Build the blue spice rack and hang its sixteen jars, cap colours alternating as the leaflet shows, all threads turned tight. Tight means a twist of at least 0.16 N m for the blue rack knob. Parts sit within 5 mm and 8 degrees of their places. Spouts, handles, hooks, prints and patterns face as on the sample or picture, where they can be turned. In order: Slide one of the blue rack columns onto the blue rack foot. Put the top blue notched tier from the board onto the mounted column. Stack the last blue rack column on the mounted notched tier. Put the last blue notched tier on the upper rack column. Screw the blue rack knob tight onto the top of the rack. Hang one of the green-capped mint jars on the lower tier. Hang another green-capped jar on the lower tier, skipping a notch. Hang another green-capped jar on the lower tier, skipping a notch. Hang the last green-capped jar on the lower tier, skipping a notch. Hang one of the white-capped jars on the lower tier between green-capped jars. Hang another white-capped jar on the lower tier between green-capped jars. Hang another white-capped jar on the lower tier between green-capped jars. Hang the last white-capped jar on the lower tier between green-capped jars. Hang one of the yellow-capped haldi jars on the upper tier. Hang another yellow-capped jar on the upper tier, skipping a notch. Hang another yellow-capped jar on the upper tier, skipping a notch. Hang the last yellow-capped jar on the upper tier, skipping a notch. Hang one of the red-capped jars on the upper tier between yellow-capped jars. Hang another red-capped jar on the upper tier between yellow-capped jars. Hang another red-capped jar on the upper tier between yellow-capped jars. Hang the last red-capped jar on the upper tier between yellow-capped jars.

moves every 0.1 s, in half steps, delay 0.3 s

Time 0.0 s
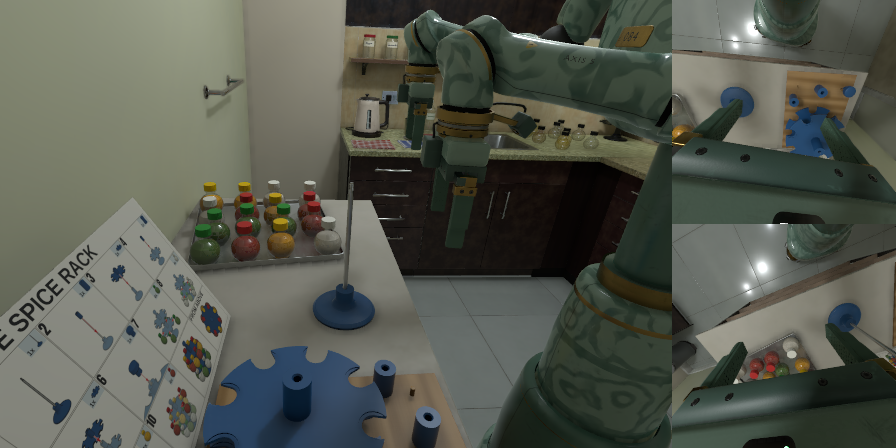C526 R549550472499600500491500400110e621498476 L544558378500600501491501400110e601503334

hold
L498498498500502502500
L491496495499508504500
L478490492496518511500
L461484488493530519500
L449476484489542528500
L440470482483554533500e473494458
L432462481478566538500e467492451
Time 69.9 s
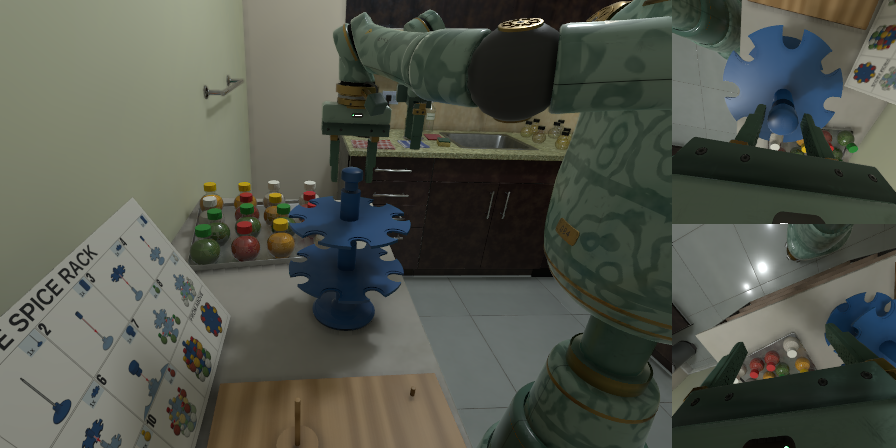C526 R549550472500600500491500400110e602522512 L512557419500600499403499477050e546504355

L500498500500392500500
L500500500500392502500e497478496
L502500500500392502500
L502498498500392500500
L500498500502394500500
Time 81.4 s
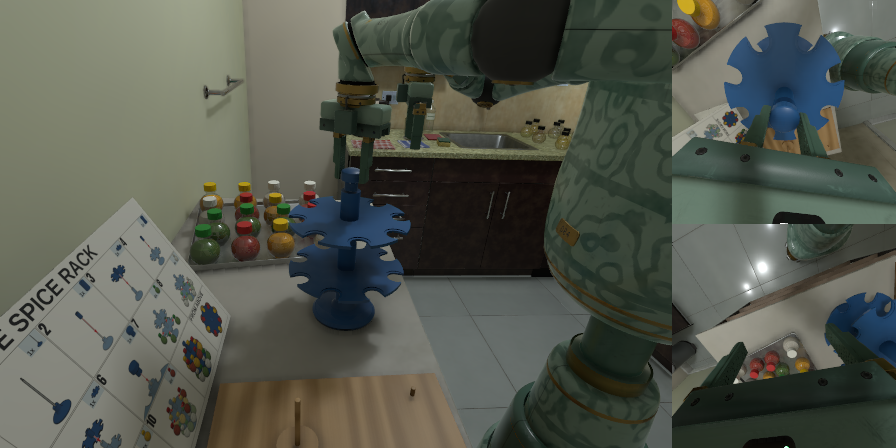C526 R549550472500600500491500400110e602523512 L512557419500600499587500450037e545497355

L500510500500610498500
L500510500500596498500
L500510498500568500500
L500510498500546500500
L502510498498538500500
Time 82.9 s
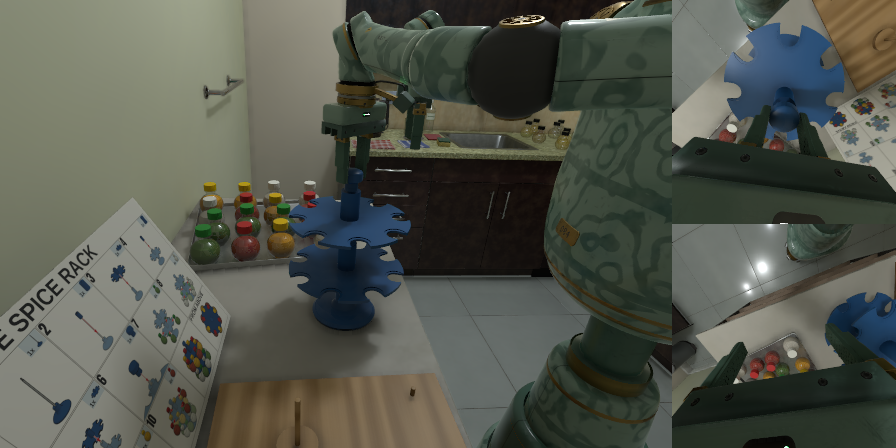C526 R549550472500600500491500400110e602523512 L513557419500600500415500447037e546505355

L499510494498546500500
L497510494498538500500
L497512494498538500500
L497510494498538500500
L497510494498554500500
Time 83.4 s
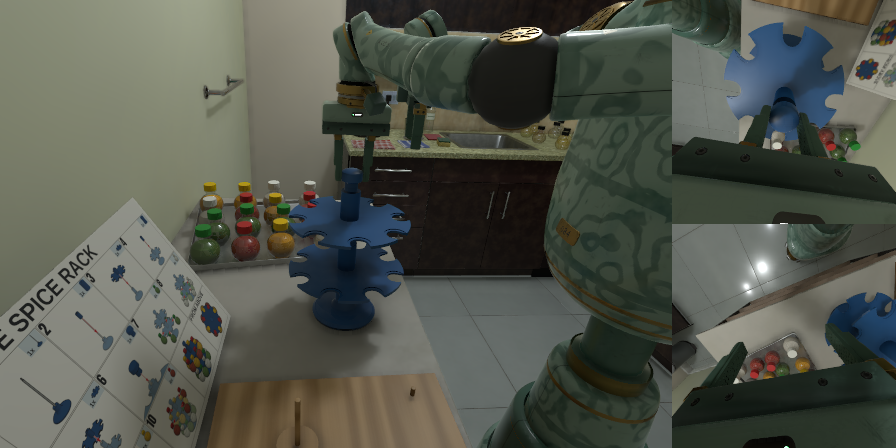C526 R549550472500600500491500400110e602523512 L513557419500600500400500502037e547507355

L497512494498582500500
L497512494498604500500
L497512494498612500500
L495510495498612500500
L495510495498612500500
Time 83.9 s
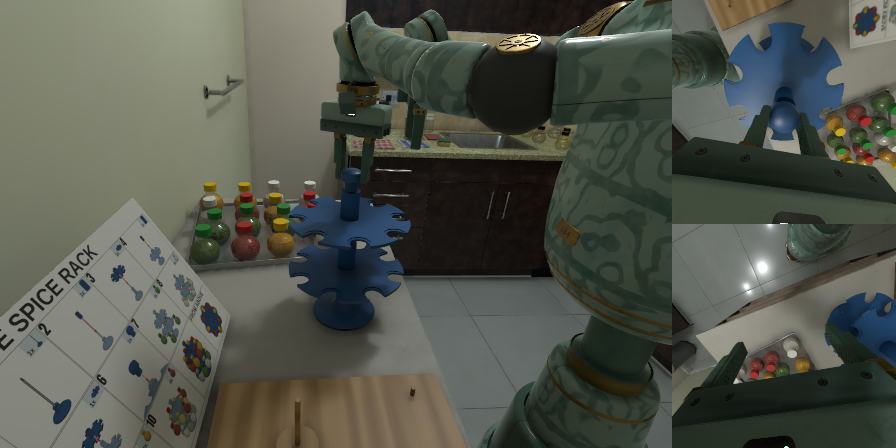C526 R549550472500600500491500400110e602523512 L513557419500600500422500563037e548509356

L495512495498612500500
L497512496498612500500
L495510497498592500500
L498500500500478500500
hold
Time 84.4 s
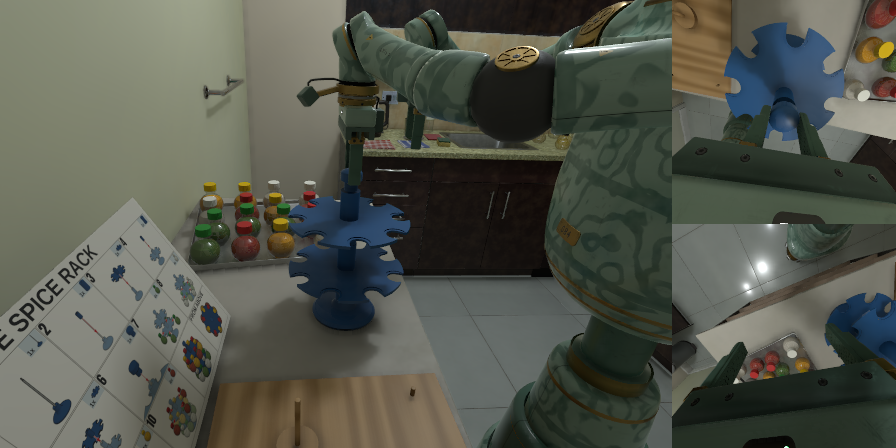C526 R549550472500600500491500400110e602523512 L513557419501600500513500599037e549512357

hold
L502500498
hold
hold
L502504500500510500500
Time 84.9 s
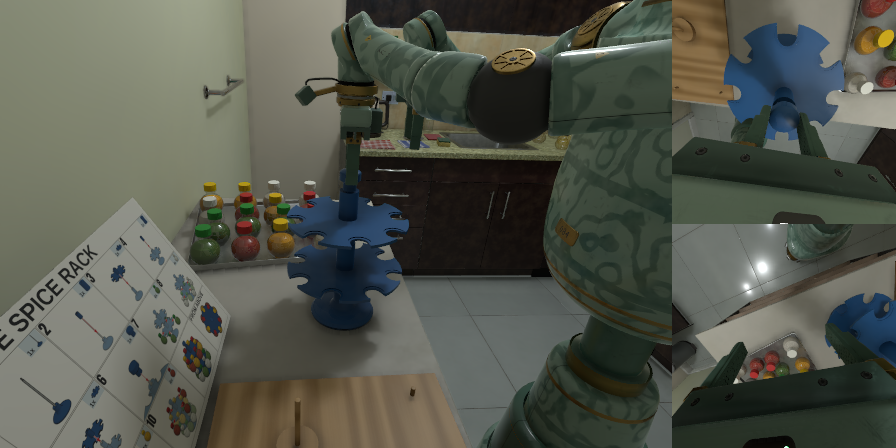C526 R549550472500600500491500400110e602523512 L512557419500600500503500600037e548512357

L502508500500520500500
L502510498500524500500
L502510498500526500500
L502510500500526498500
L502510500500524498500
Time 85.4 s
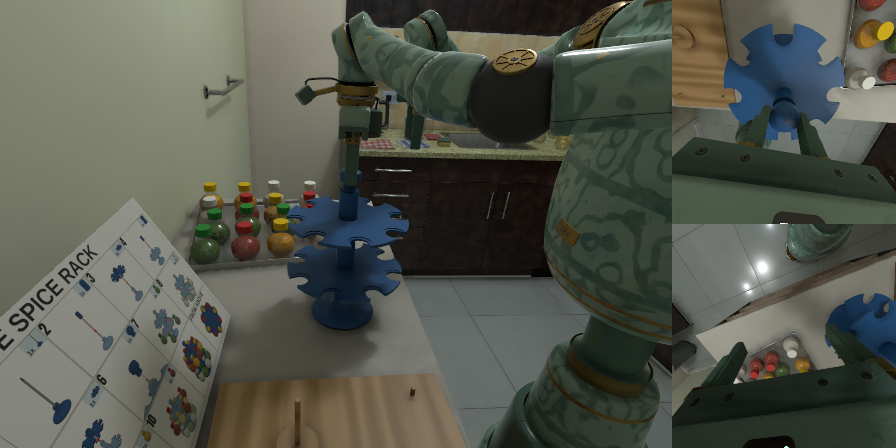C526 R549550472500600500491500400110e602522512 L512557419500600500511500599037e549512357

L502510500500516500500
hold
hold
L502504500
L502500500500502498523
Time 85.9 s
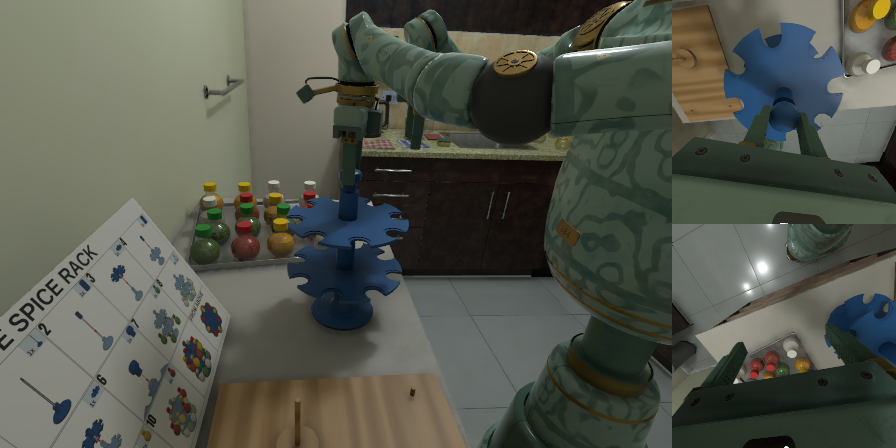C526 R549550472500600500491500400110e602523512 L512557419500600500528500596037e549512357

L502498500
hold
hold
R502500500500500500460 L502496498
R500500500500500500460 L500484498
R500498500500500500460 L500468500
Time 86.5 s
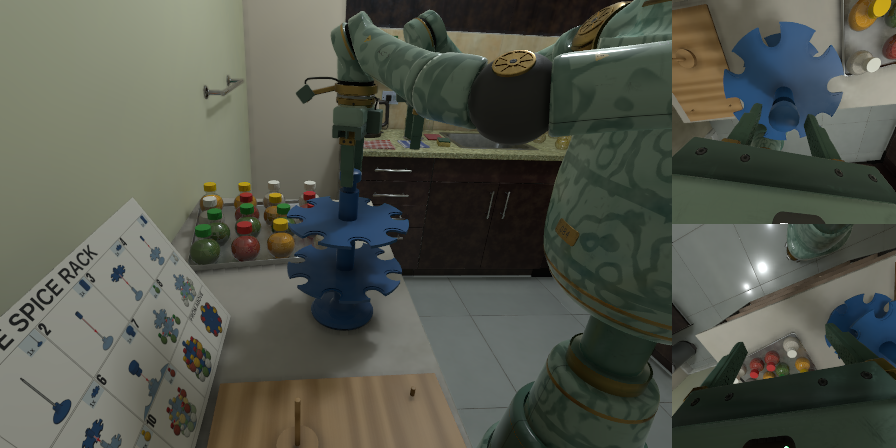C526 R549550472500600500491500400110e602523512 L512556419501600500528500596060e549512357

R500498498500500500486 L502444498
L502430489500498500500
R502500500 L500440465500492500500
L502458439500486500500
L501468413500480500500
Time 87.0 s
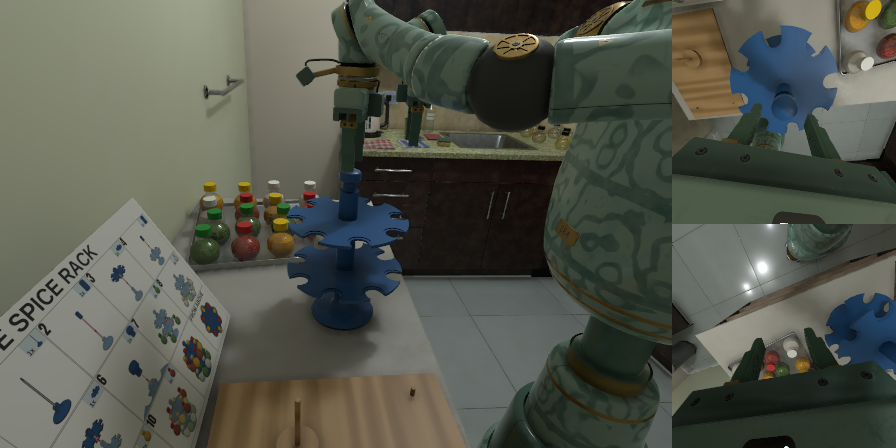C526 R549550472500600500491500400056e602522512 L513548419501600500528500596060e548508357

L504474394500476500500
L505476388500474498500
L505476388500474498500
L506474390500474498500
L506474390500474498500
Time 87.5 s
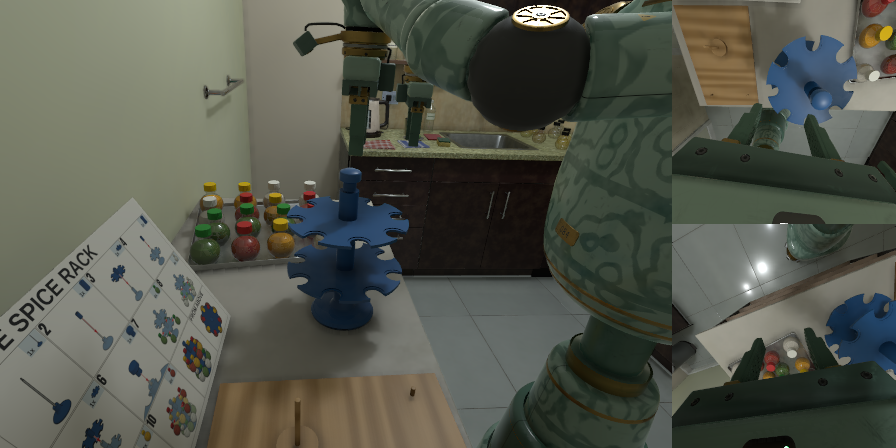C526 R549550472500600500491500400056e602522512 L513537396500600501510499600060e540503331

L505476388498474498500
L505474388498474498500e520476401
L506474390500474498500e528480402
L506474390500474498500e535478405
L505476388498474498500e540480410
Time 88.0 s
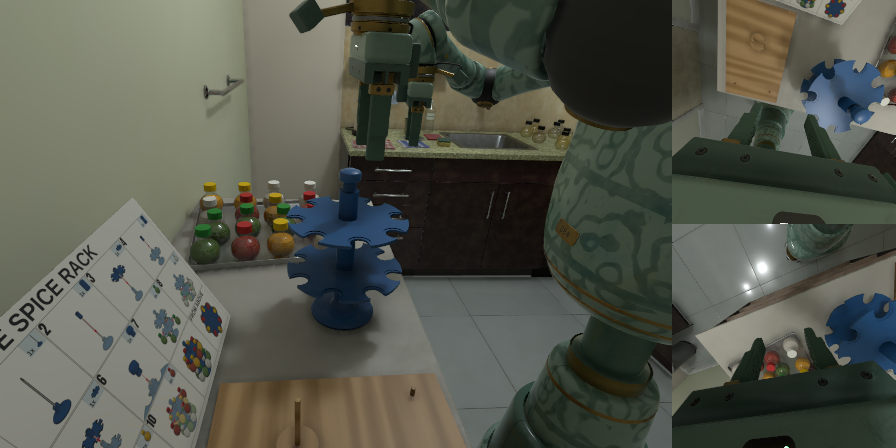C526 R549550472500600500491500400056e602523512 L514530366500600501486499599060e542497302

L503476388498474498500e546476413
L504476390500474498500e551468418
L506472390500474498500
L506474390500474498500
L506476390500474500500
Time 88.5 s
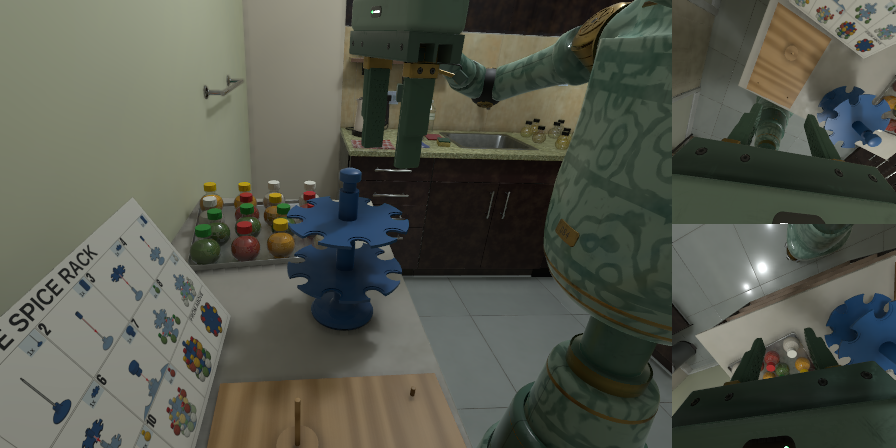C526 R549550472500600500491500400056e602522512 L515523337500600501463499593060e553490279

L504476390498474500500
L504474392498474500500e555478454
L505474398500476498500
L504478406500478500500
L504484430498484500500
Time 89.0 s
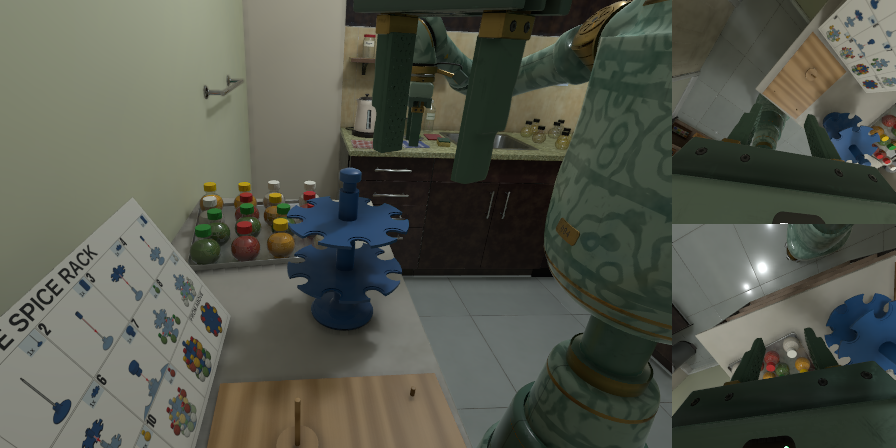C526 R549550472500600500491500400056e602522512 L516517311500600501444500583060e565487265

L503490455498488500500e520488488
R500500500 L501494480e510484496
Le502494500
hold
hold
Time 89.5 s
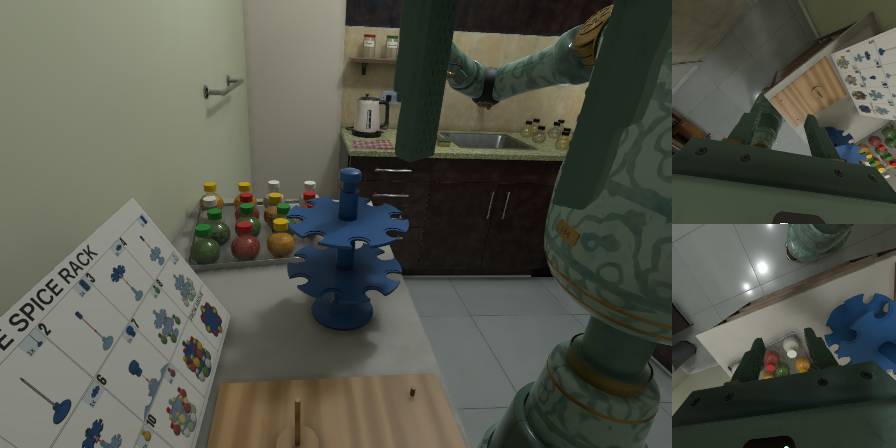C526 R549550472500600500491500400056e602522512 L516513291500600501431500573060e576483258

hold
B500497502
B500491504
B501485508
B501479511
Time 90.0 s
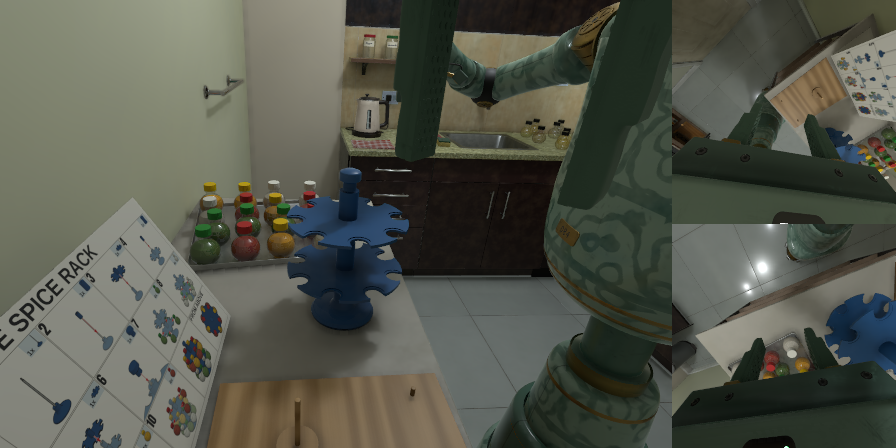C526 R549550472500600500491500400056e602522512 L516513291500600500431500573060e576483258

B502473514
B502467517
B502462520
B502457522
B503453524
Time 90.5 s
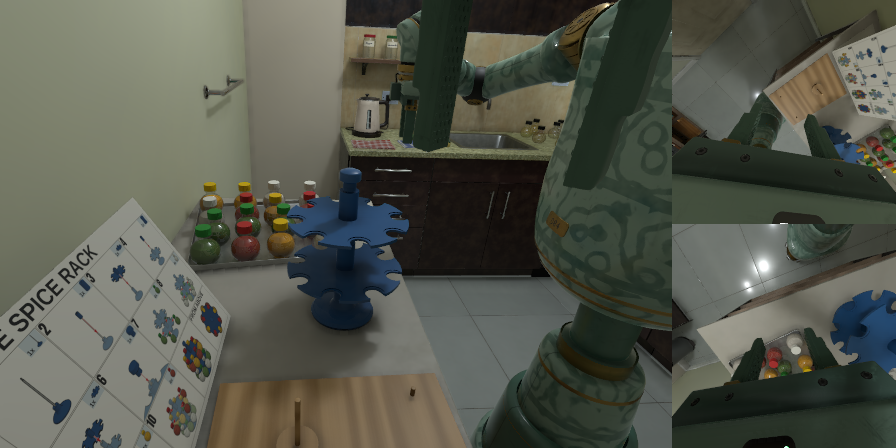C526 R545550481500600500496500400056e596522524 L521513299500600500428500570060e582483268

B504449526
B504446527
B504444528
B504442530
B504441531
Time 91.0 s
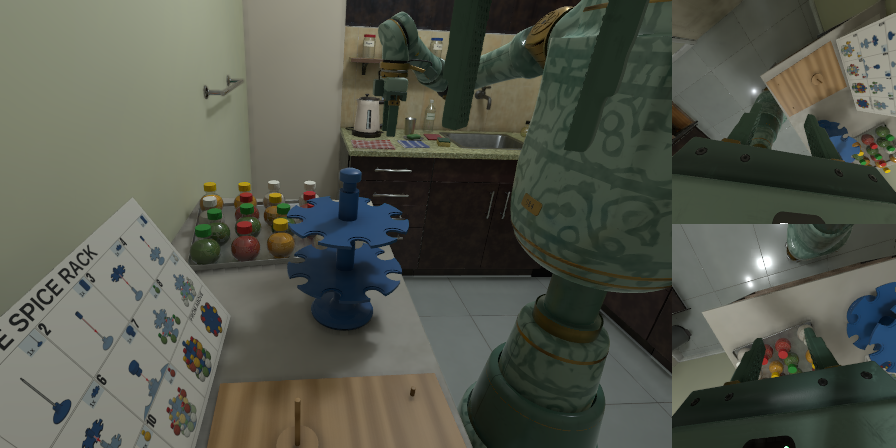C526 R536550498500600500505500400056e583522546 L529513315500600500422500563060e592483290

B504441530
B504441530
B504442530
B504444529
B504447527
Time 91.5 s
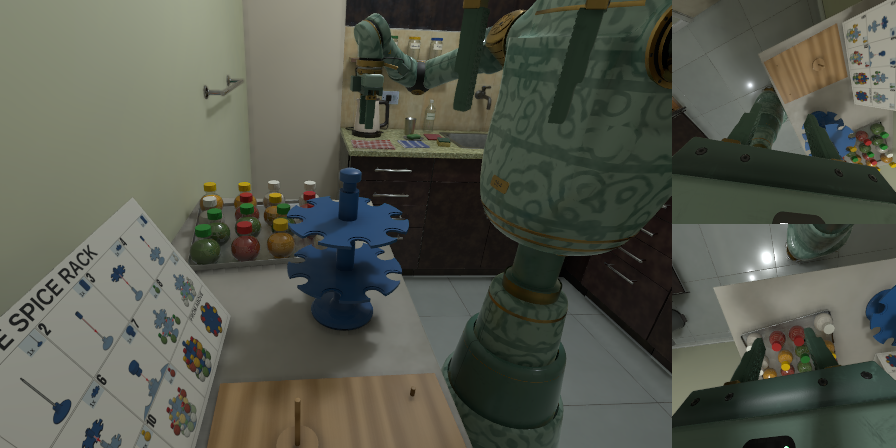C526 R523550519500600500516500401056e565522571 L537513336500600500416500554060e602483318

B503450526
B503453524
B503457522
B502462519
B502468516
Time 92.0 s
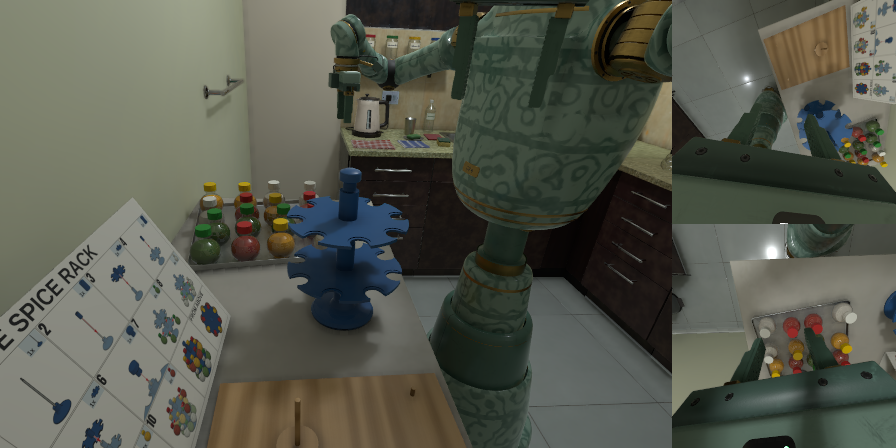C526 R510550535500600500526500403056e546522591 L541513355500600500411500545060e609483343

B502473514
B501479511
B500485508
B500491504
hold
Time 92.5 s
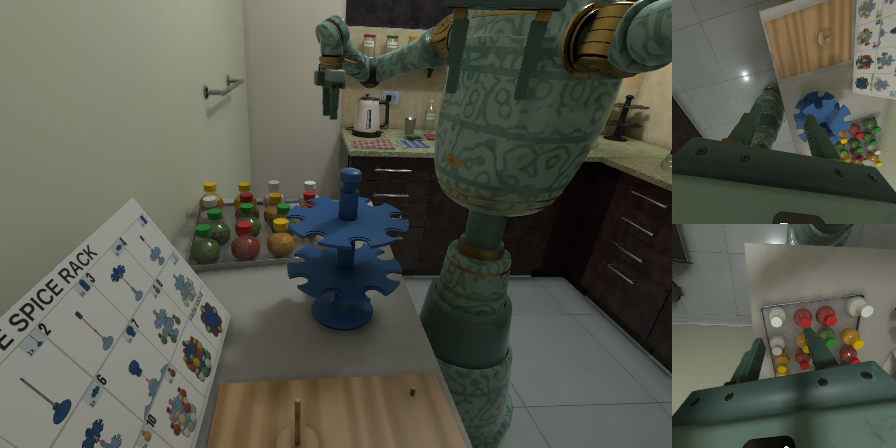C526 R501550545500600500532500405056e534522603 L543513366500600500408500540060e611483359

hold
hold
hold
hold
hold
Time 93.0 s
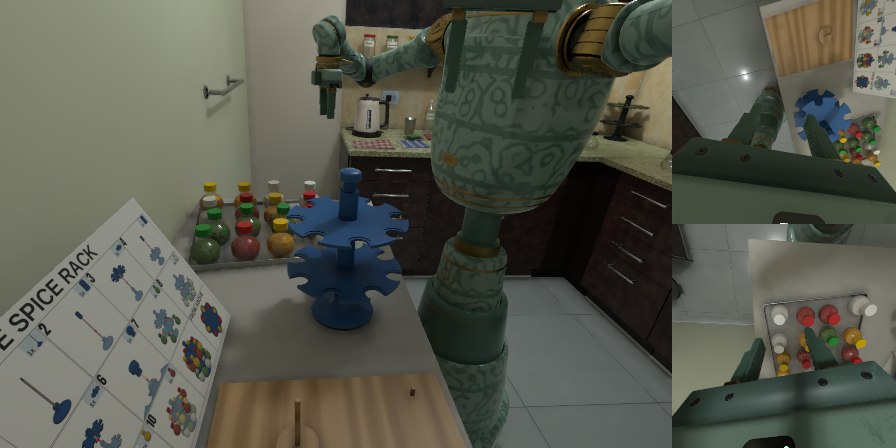C526 R500550546500600500532500405056e533522604 L543513367500600500408500539060e611483361

R500506500e499478512 L500506500e500508500
R500520498e496460524 L500522498e498522500
R500536500e496468526 L500538498e499536498
R500548502e498492518 L500550500e499548498
R500556502e499510512 L500556502e499552496
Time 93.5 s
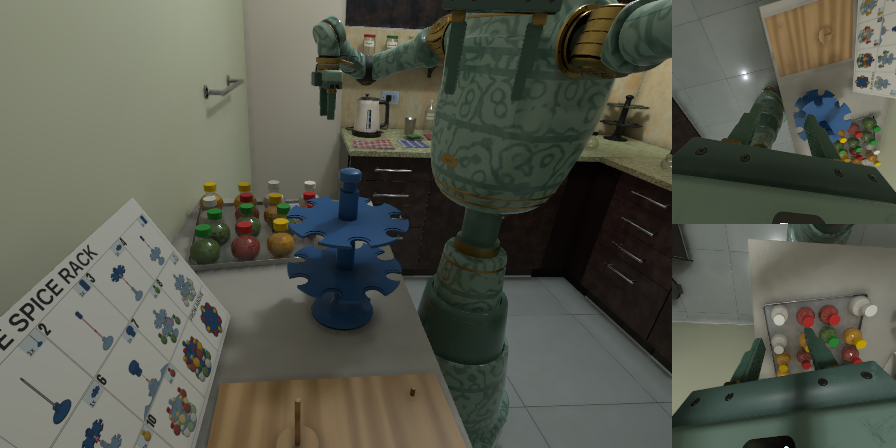C526 R500552546500600500532500405056e532518607 L543515368500600500408500539060e611485361

R500550500e498520508 L500550502e499548496
R502542500e497526505 L502544500e499544498
R501540502e497528505 L502542500e499546498
R502536500e495528503 L502536500e497544497
R500522500e495520503 L502522500e496532499
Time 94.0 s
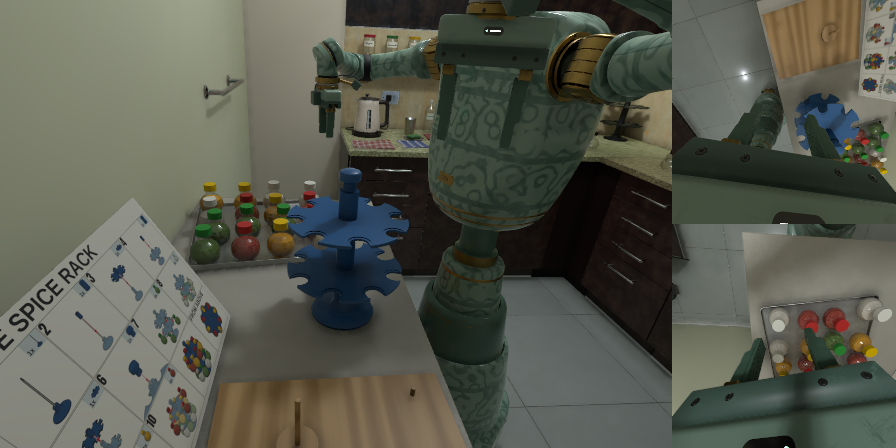C526 R500566546500600500532500405056e532521610 L543529368500600500408500539060e611498360

Re498504501 L502506500
hold
hold
hold
hold
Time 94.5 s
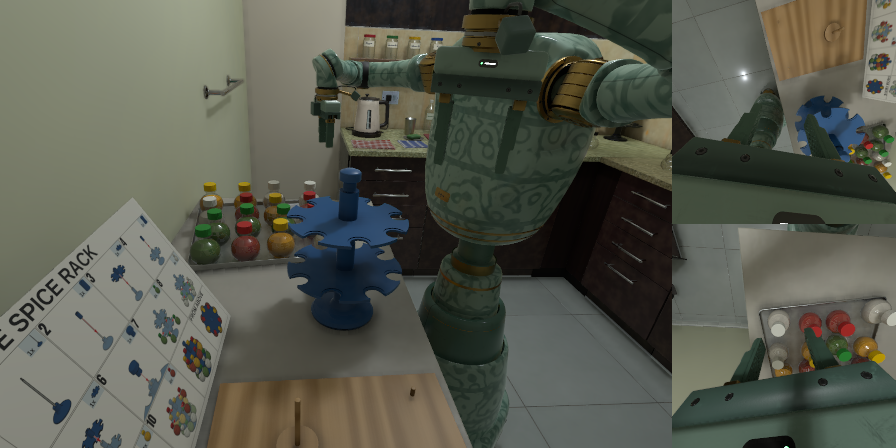C526 R500571546500600500532500405056e531524611 L543533368500600500408500539060e611504359

hold
R500500500500498500500
R499502498500492502500
R496506493499486504500
R492508490497480503500
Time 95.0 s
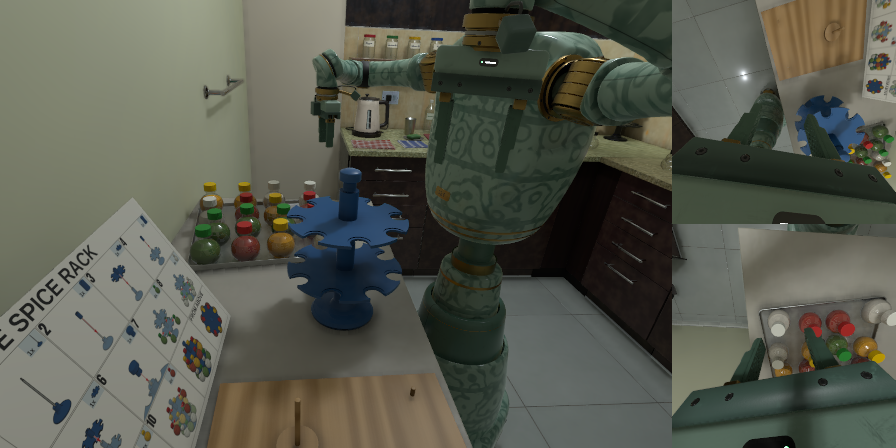C526 R500571546500600500533500406056e531525611 L544534368500600500408500539060e611504359

R488508489497476505500
R487510486497470505500e495502495
R484512482496462507500e493498494
R481514479495456511500e493498494
R477516476497452514500e493506494
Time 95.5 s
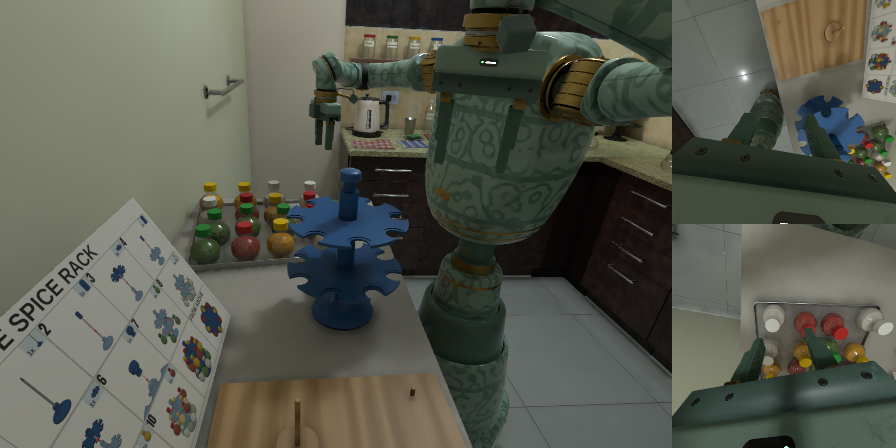C526 R498573543497600498548500412056e530526610 L543534368500600500408500539060e611504359

R476516473496446516500e492510490
R474518471498442518500e492504492
R472518470499436520500e490504489
R469516467500432523500e490506489
R468516465504428526500e489508487
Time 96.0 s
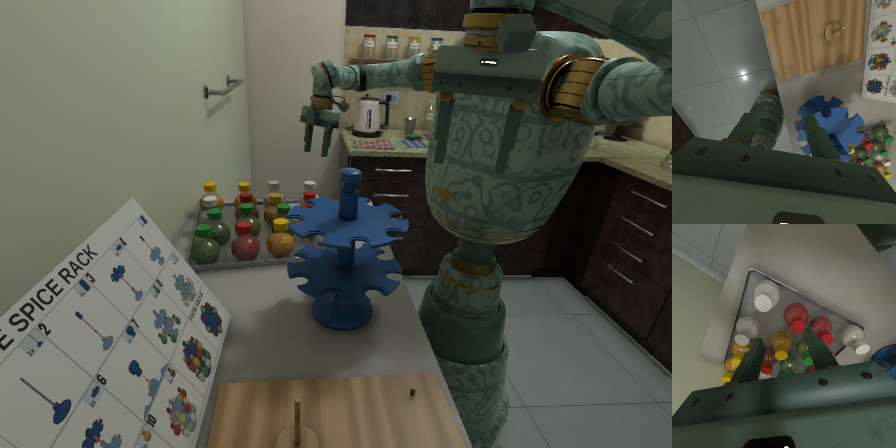C526 R491578536487599490584506446056e528527607 L543534368500600500408500539060e611504359

R468516463505426528500e489508487
R469514461507422531500e491510487
R469514461510420534500e491508487
R471512460512420536500e491508487
R472510458513420538500e490504489
